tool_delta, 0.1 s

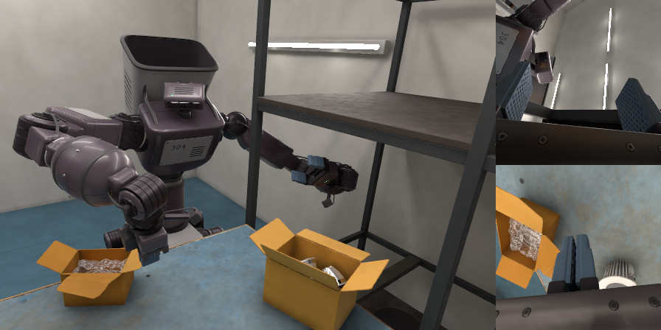R -190 427 613, -6 95 29, 57 27 -77, 2. L 200 347 1020, -94 -26 -24, 35 -73 -59, 94. Camera 633, 2 32 95, 100 -5 0

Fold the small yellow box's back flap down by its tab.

R446497519510504517504 L501500500500500500500
